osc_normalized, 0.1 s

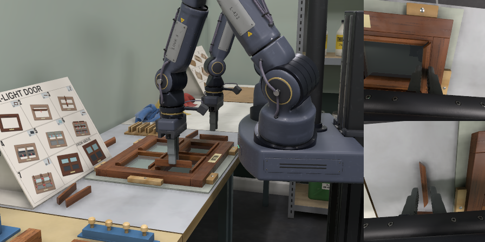R 264 -344 52, 0 0 -100, 19 98 0, 22. L 359 96 65, -2 0 -100, 21 98 0, 11. Base. Camera 200 1331 460, 11 -97 -22, -99 -11 -1

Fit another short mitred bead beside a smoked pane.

[0.006, -0.001, -0.044, 0.000, 0.000, 0.000, 0.60, 0.006, -0.001, -0.025, 0.000, 0.000, 0.000, 1.00, 0.000, 0.000, 0.000]
